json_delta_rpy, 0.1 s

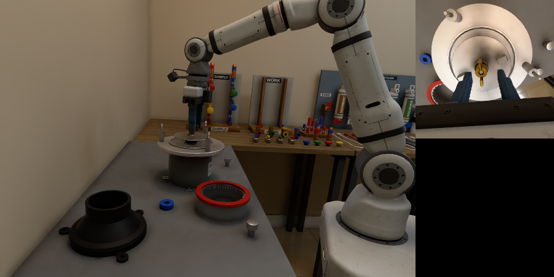R 580 -20 1002, 0 0 -100, 4 -100 0, 42. Camera 269 748 1175, 32 -91 -25, -94 -34 6

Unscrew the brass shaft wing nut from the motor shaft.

{"arm": {"position": {"x": -1.2, "y": -11.5, "z": 1.4}}}
